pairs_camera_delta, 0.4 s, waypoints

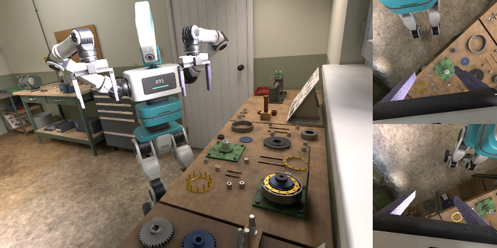R -367 -96 935, 12 92 36, 88 -27 38, 128. L 50 -161 1056, 12 92 36, 88 -26 38, 128. Base. Camera 1363, -12 -92 -36

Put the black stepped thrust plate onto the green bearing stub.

R: position x=+2 y=+0 z=-1 rotation rx=+0.1 ry=-0.1 rz=+0.1 | L: position x=+1 y=+0 z=+0 rotation rx=+0.2 ry=-0.1 rz=+0.1 | base forward=+103 left=+4 turn_left=+4.5
